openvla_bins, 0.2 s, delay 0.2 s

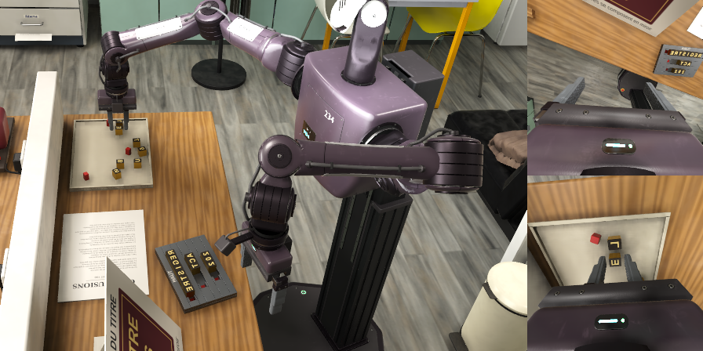R -451 -156 1946, -10 76 64, 97 -6 22, 33. L -6 202 1169, -10 76 64, -45 -61 65, 110. Base. Camera 2029, 10 -76 -64

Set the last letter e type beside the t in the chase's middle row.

128 128 128 128 128 128 0 128 128 128 128 128 128 255 128 128 128
